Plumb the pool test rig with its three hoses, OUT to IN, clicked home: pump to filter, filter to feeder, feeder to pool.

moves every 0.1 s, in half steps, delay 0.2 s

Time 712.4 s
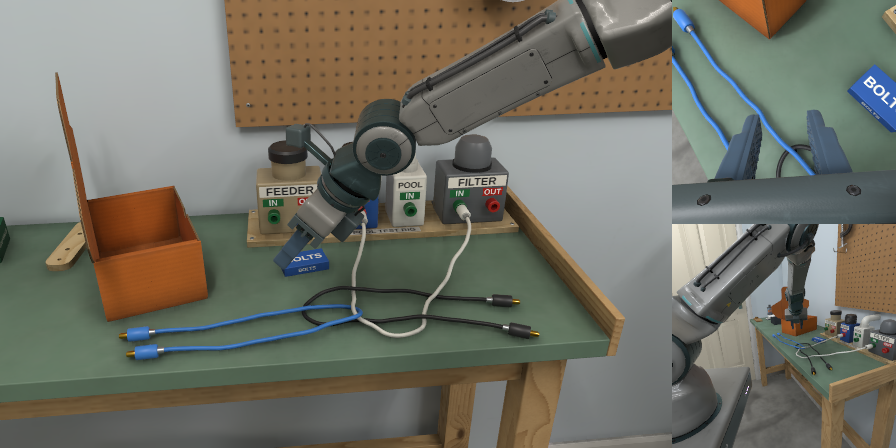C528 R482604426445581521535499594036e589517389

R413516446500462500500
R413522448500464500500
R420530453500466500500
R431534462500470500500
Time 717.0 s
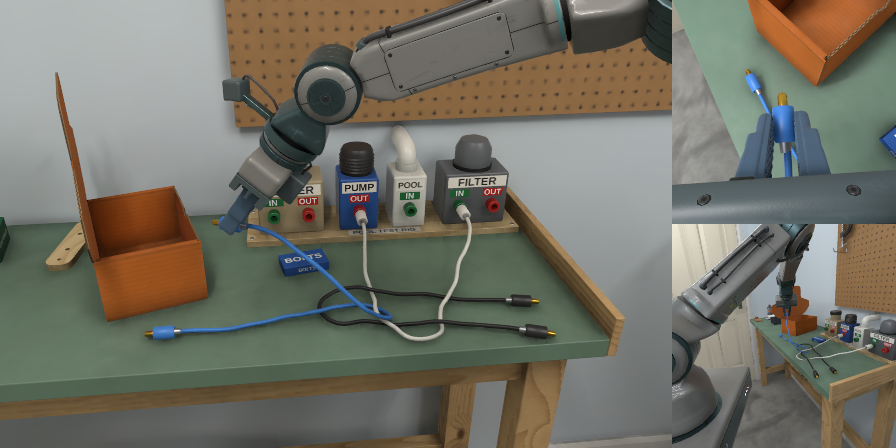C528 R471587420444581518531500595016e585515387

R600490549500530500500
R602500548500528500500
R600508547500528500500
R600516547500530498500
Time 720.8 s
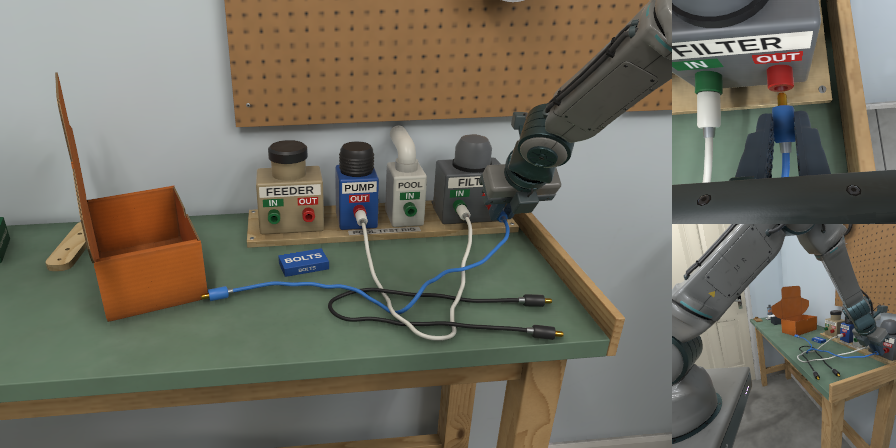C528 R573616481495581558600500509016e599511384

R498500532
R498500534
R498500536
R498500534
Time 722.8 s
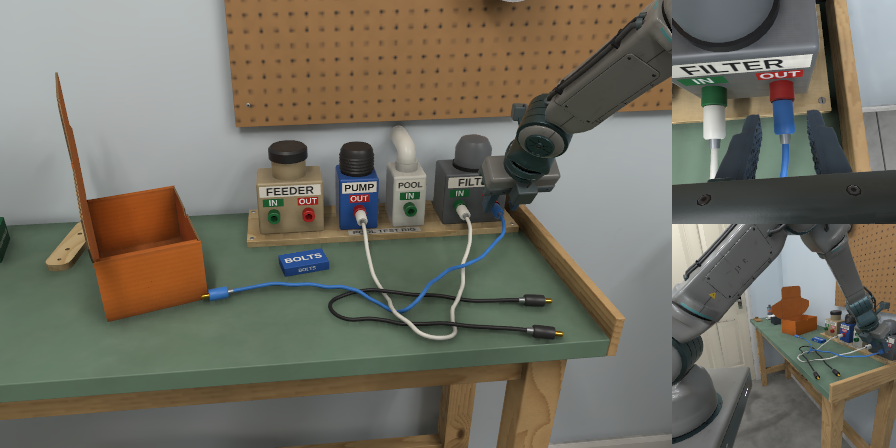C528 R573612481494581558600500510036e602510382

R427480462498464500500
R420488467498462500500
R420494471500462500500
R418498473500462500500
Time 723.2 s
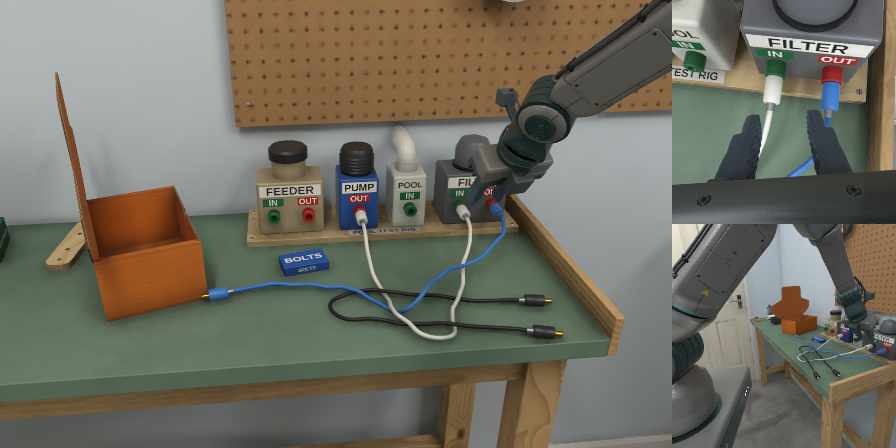C528 R561604472482581555595500532036e608506377

R416498474500462500500
R419500475498464502500e524538531
R418502473500464502500e520544534
R418502473500462500500e512546535
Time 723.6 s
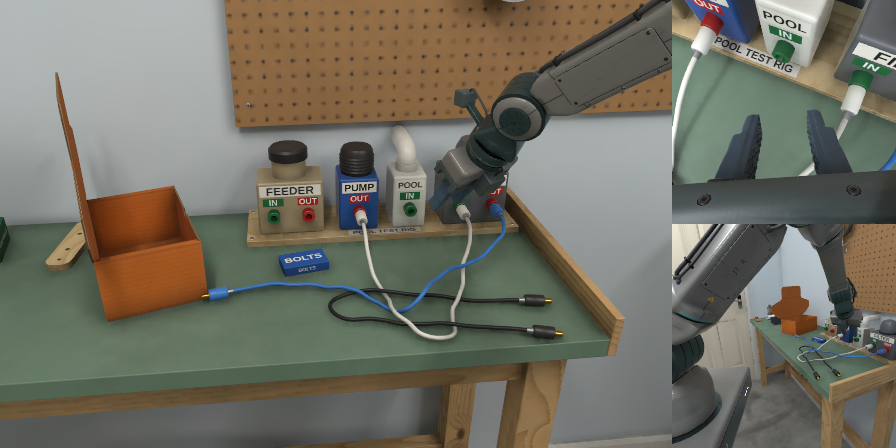C528 R543603467467581548582500557036e612510381

R416502474500462500500e502548538
R417502476500464500500
R420502473500464500500
R418502471498462500500
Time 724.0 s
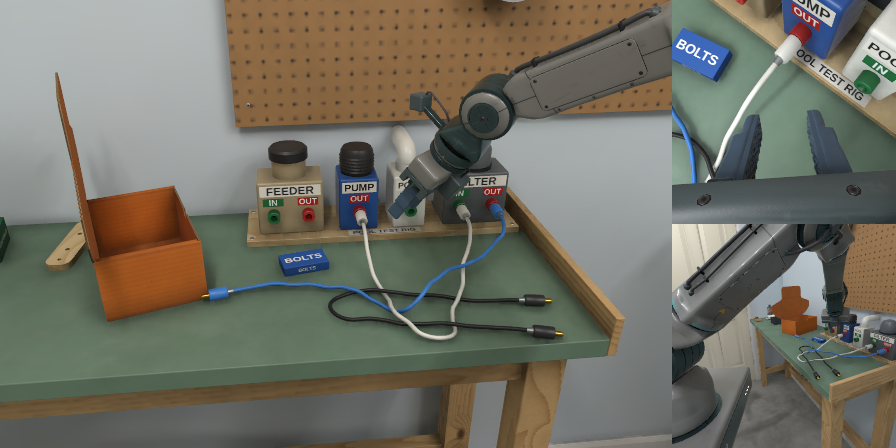C528 R526603461455581537564500577036e614520388

R418502473498462502500
R420502473500464502500
R420502473500464500500
R420502471500462500500e455558531
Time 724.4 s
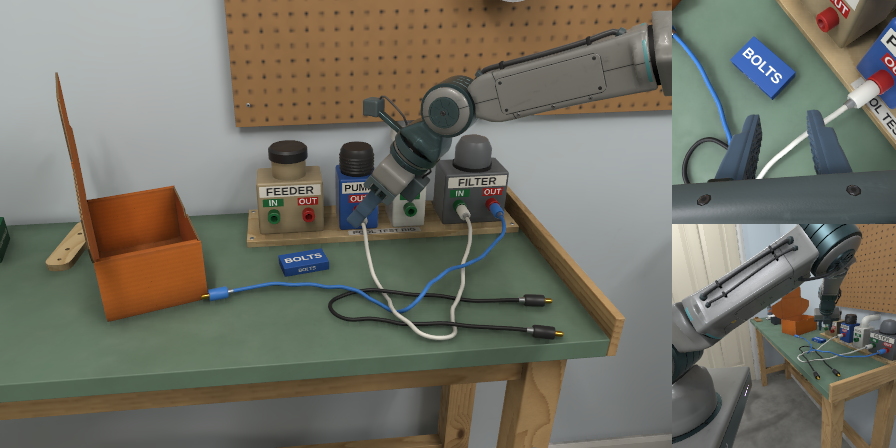C528 R508604456446581523540501591036e611531396

R420506473500462500500e451560528
R422508473500464500500e442554523
R422510471500464500500e434554520
R424518471500462500500
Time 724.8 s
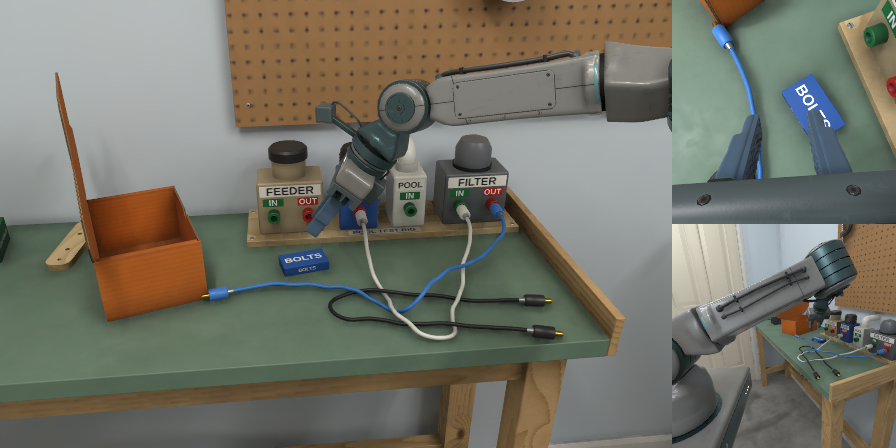C528 R492604450442581508514500599036e602543403

R426522472500464502500
R432528474500466500500
R441532475500468500500
R455534481500474500500
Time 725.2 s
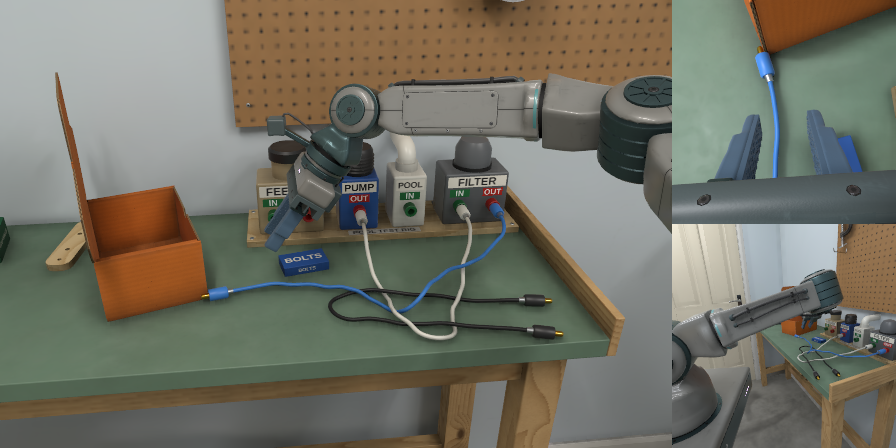C528 R475608444442581492487500599036e586554407

R472530487500484500500
R487516495500492500500
hold
hold
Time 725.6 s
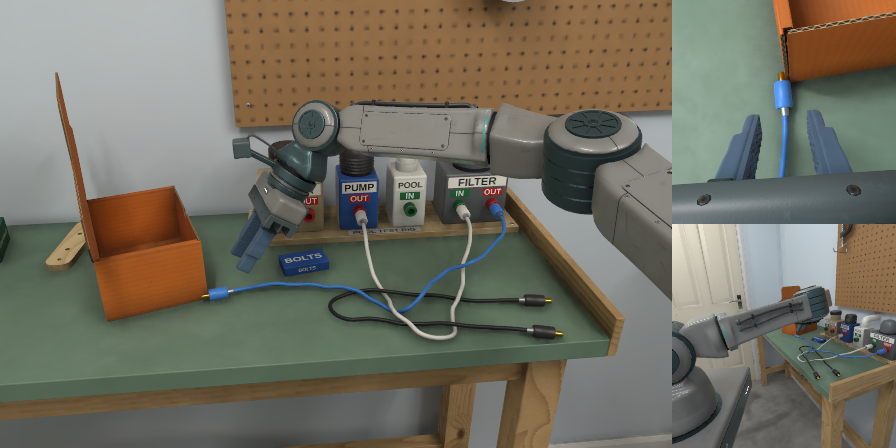C528 R465615440445581481468501595036e573563406

hold
hold
hold
R502498500
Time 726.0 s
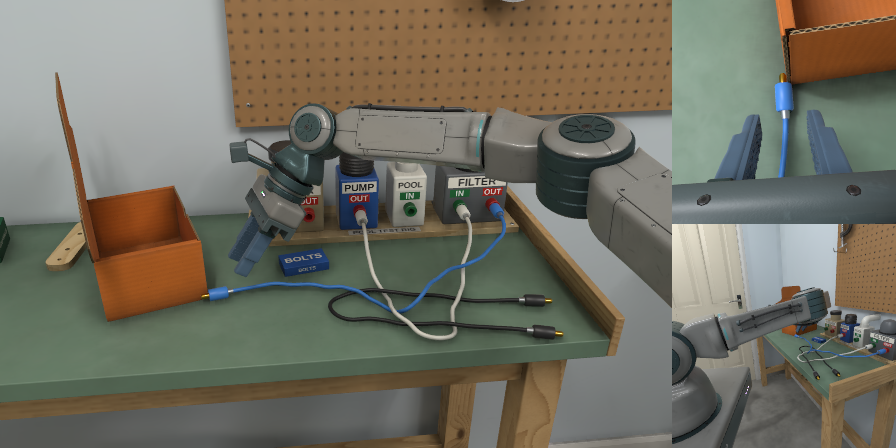C528 R465615440445581480467501594036e572563406

hold
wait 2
R490516497502500502492
R477534493
R471542489
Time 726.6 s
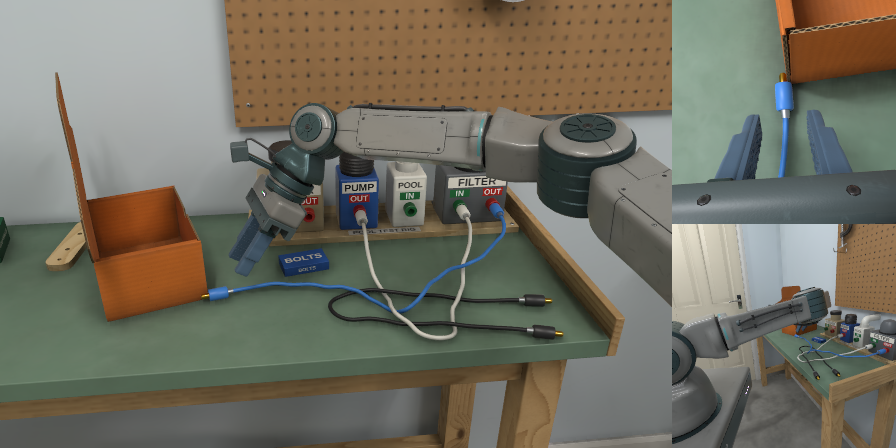C528 R465615440445581480467501594036e573563406

R473540489500502500500
R479532490
R485524494
R492512497
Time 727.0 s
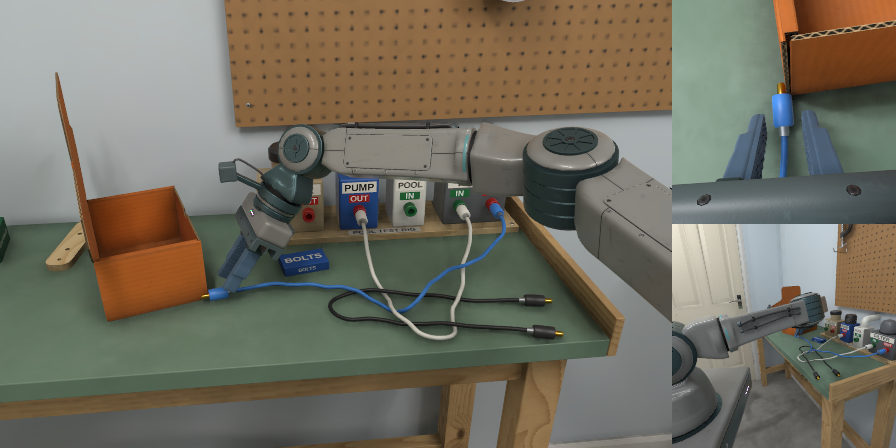C528 R460623438444581481467500595028e568567406

hold
hold
R500500500500500500472
R500500500
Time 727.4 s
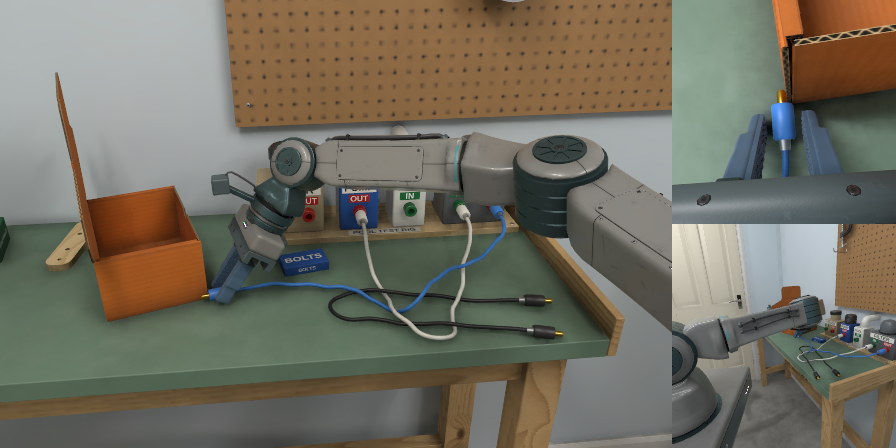C528 R457626438444581481468500595028e566569405

hold
hold
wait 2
R512482503500502500500
R523466507500508500500e531482508
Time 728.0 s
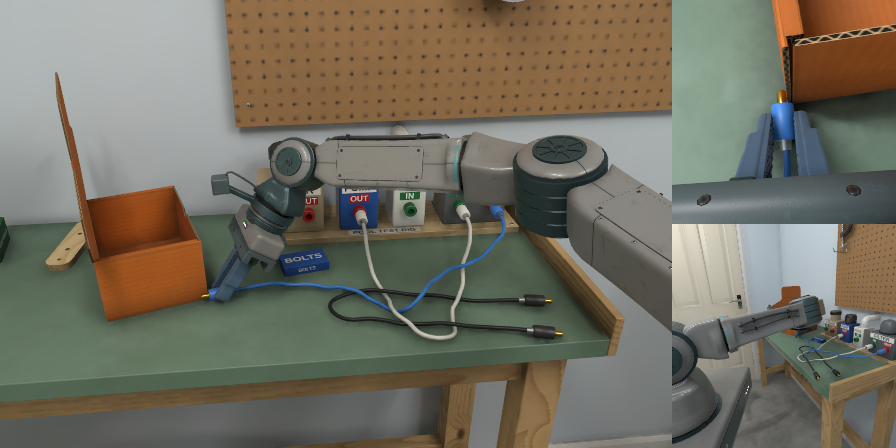C528 R457626438444581481468500595016e566569405

R524464513500520500500e537472508
R518474512500530500500
R513476511500534500500
R518476512500536500500
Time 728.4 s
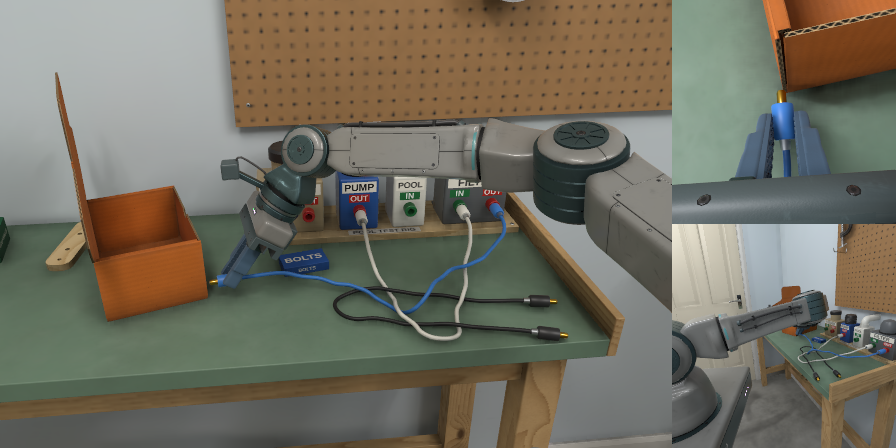C528 R461621440443581487478500597016e572565406

R516478512500538500500
R516478512500538500500
R516476514500536500500
R518476516500536500500
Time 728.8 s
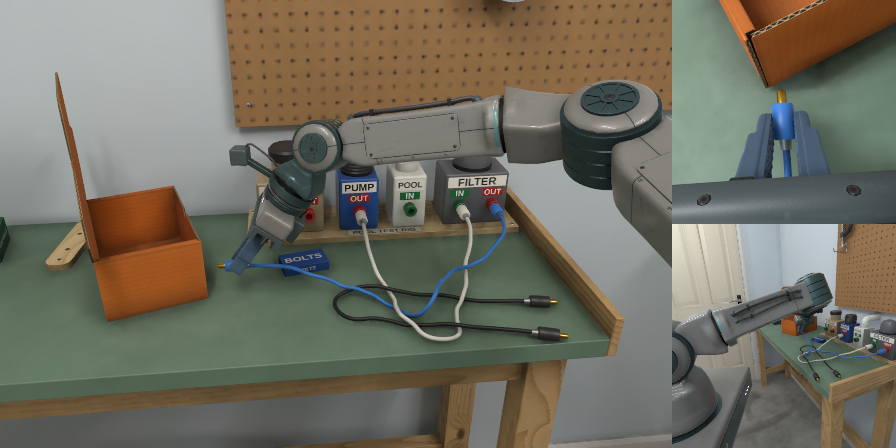C528 R464616442441581503505500600016e578554405

R518478516500538500500
R516478514500538500500
R516478516500538500500e487444471
R516480518500538500500e482448470
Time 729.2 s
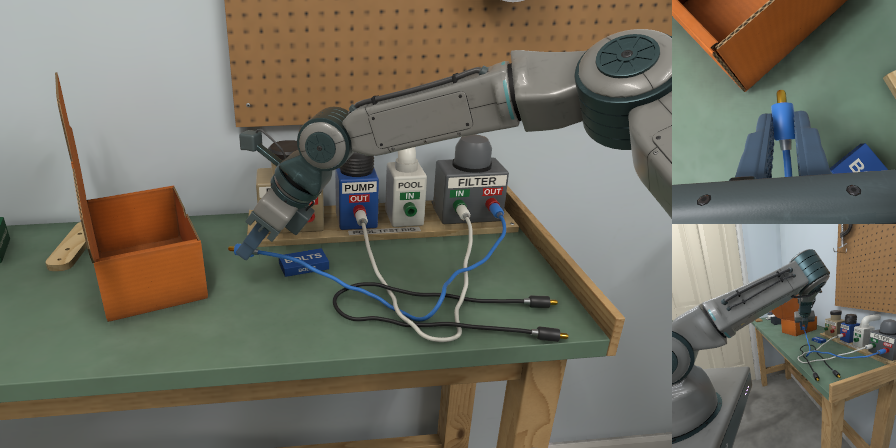C528 R468612445444581516528500596016e579541401

R517482522500538500500e476452469
R515484522500538500500e470458469
R513488527500538500500
R511494529500538500500
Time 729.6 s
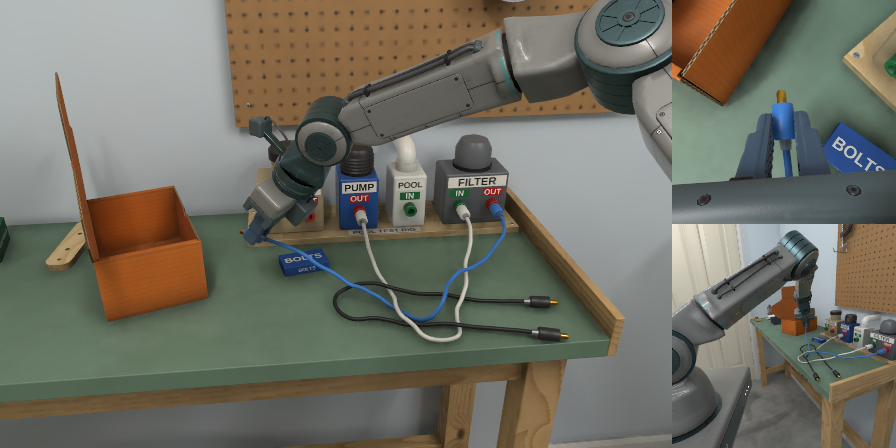C528 R471608449451581533556500583016e575529395

R510500531500538500500
R507504529500538500500
R507508527500538500500
R507512525502536498500
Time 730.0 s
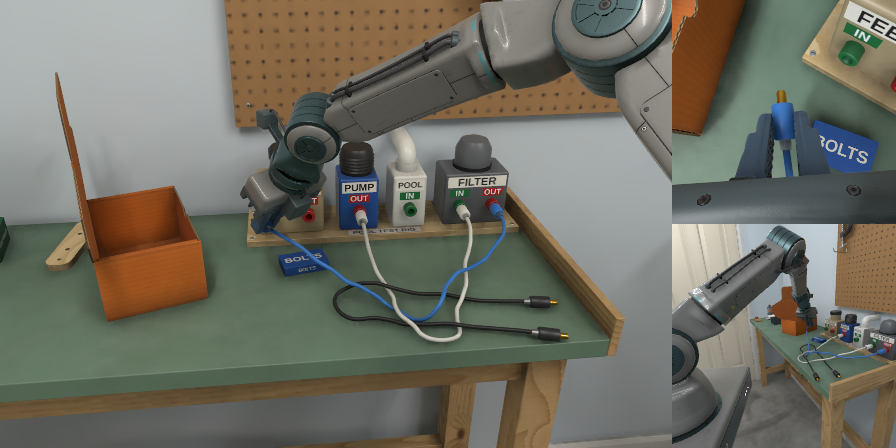C528 R473607455461581543575501567016e567524390

R505514526502536500500
R505516524500538500500
R505516522500538500500
R504516520500538500500
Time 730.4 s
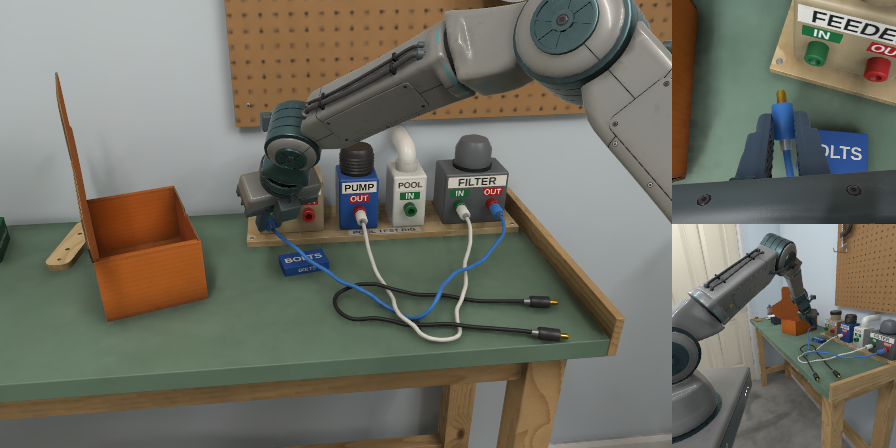C528 R475610461476581553591500541016e558525387

R504518518500534500500
R504518516500530500500
R504516516500522500500
R502514514502512500500
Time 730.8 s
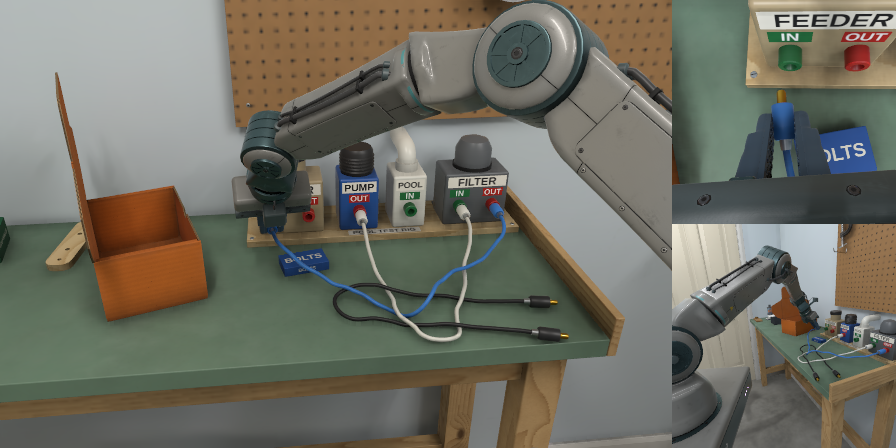C528 R476614465491582557599500516016e549531386

R501510510
hold
hold
hold
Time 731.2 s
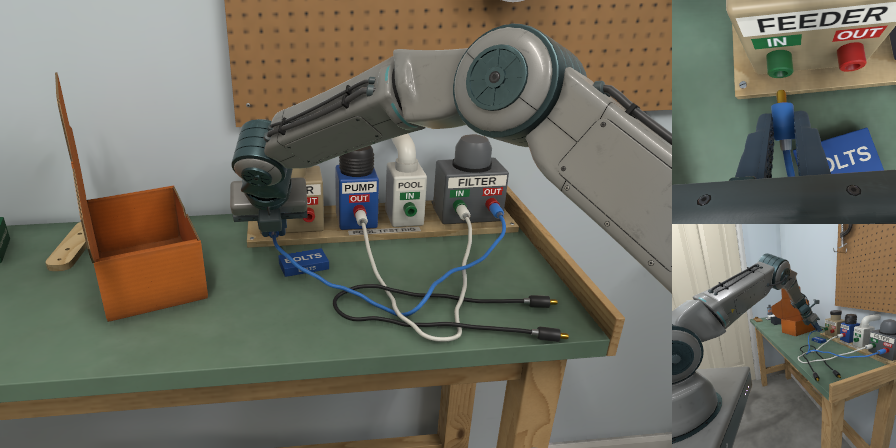C528 R476617468496581558600500508016e545536386

R501500506498502500500
R501500512
R500502516
R500500518
R498498520
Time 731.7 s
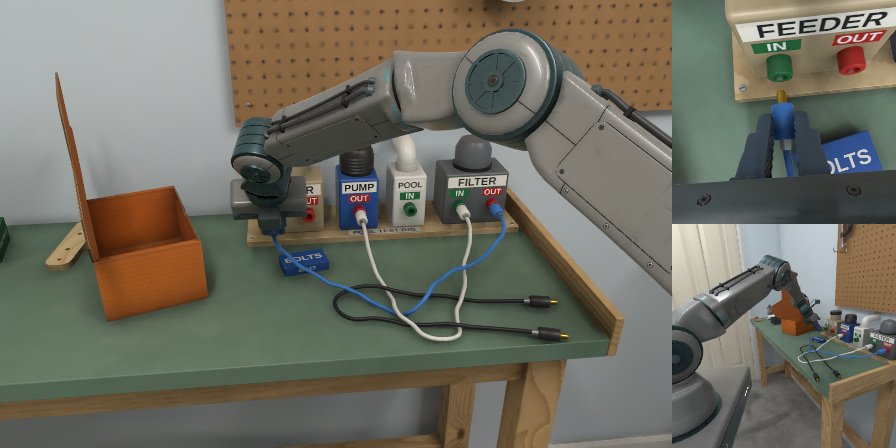C528 R476617469496582557600500507016e545537387

R499498522
R499500526
R498500534
R496500537
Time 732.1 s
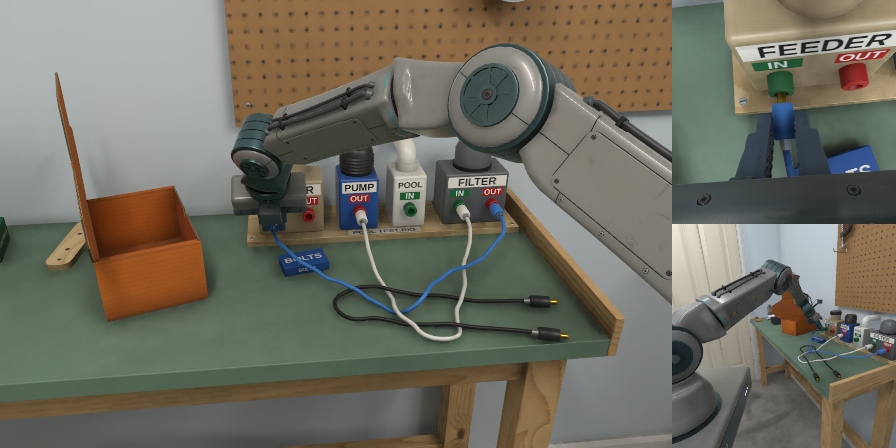C528 R476616472496582557600500507016e544541388

R495502541
R497502541
R498500530
R500500520e511496505
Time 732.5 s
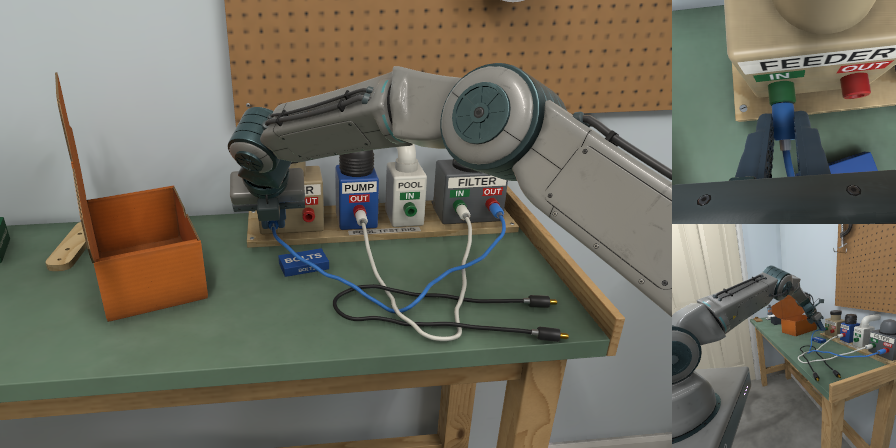C528 R475616474498584555600499506016e543546389

R501500506
R502500500
R504500496
R502500496
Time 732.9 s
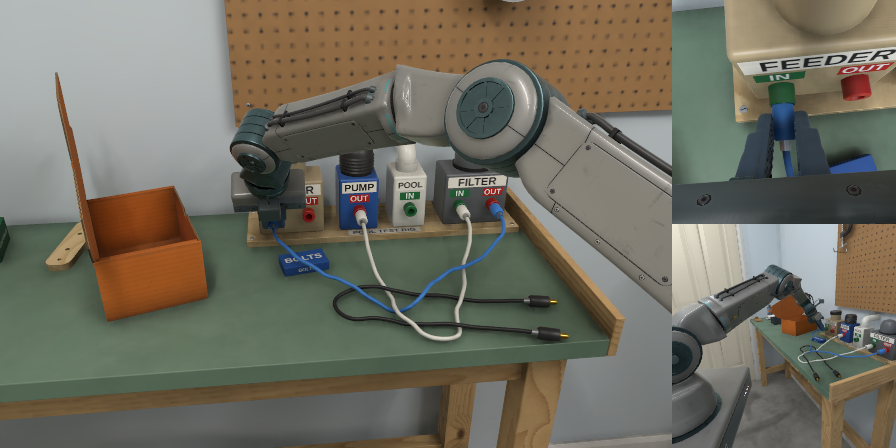C528 R476617474497583556600500507016e545544389

hold
hold
R504500500500502498520
R504496498
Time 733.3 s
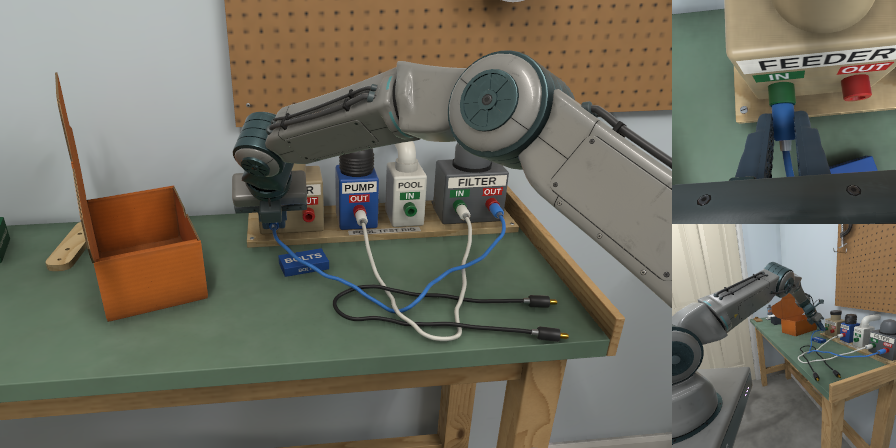C528 R476617474495582557600501508016e545542389

R504476483
R506454469500504500500
R525448455500516502500
R543456451500530502500
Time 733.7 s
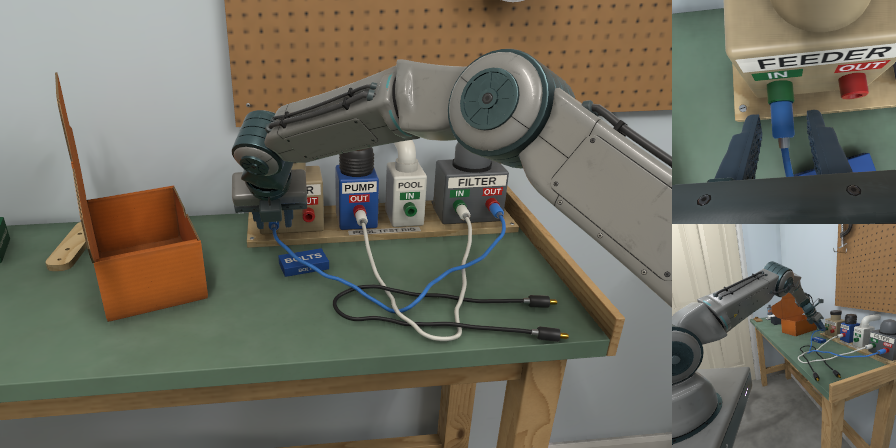C528 R476615473496582557600500507036e545541388

R556468449498538502500
R567478452498542500500
R571486453498542500500e520454478
R571490453498540500500e522460481
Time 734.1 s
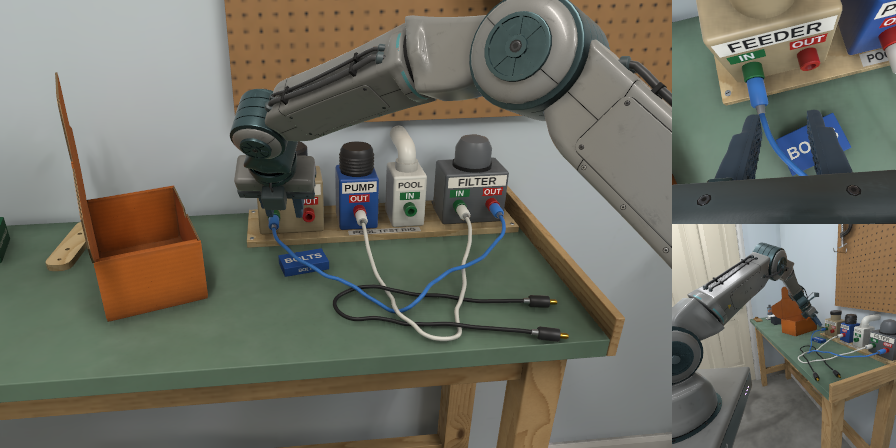C528 R483606463505582557599501489036e548527382

R573494453498540502500
R575498455498540502500
R575498455498540500500
R575500457498540500500
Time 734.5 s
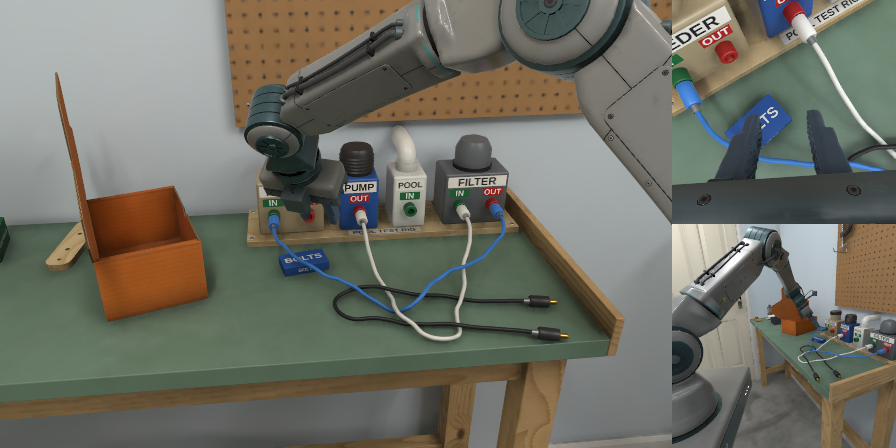C528 R498603453521583552592502460036e552518377

R573500455498540502500
R573498455498540502500
R573498455498540500500
R573500455498540500500
